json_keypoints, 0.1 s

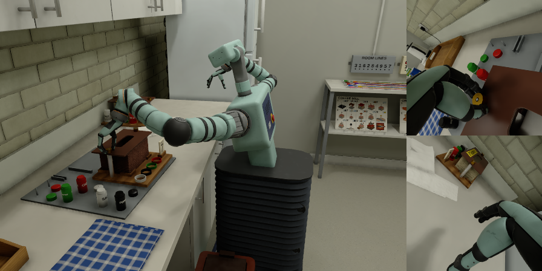R 327 -392 193, 0 0 -100, 100 0 0, 81, tips 13 -10 103, 18 89 104, 3 90 105. L 517 459 142, 0 -2 -100, -42 -91 2, 19, tips 13 -25 105, 20 -54 106, 5 -58 105. Base. Camera -150 1392 640, 28 -88 -38, -95 -30 -1
{"right": {"points": [327.1, -391.8, 313.2, 276.5, -391.8, 193.3, 377.1, -391.9, 193.0], "thumb": [12.6, -10.4, 103.3], "index": [17.8, 89.0, 104.3], "middle": [3.4, 89.6, 105.3]}, "left": {"points": [517.1, 461.5, 261.5, 509.2, 441.5, 141.8, 525.5, 477.0, 141.2], "thumb": [13.2, -24.5, 104.6], "index": [20.2, -54.1, 105.7], "middle": [5.5, -58.3, 105.3]}, "base": [0.0, 0.0, 0.000]}

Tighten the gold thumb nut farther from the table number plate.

{"right": {"points": [327.3, -392.0, 313.0, 276.6, -392.0, 193.2, 377.2, -392.1, 192.8], "thumb": [12.6, -10.3, 103.3]}, "left": {"points": [519.0, 459.0, 262.0, 514.0, 442.2, 142.0, 522.8, 476.3, 142.1], "thumb": [12.4, -27.9, 104.4], "index": [20.3, -52.5, 104.9], "middle": [5.5, -58.9, 105.3]}}
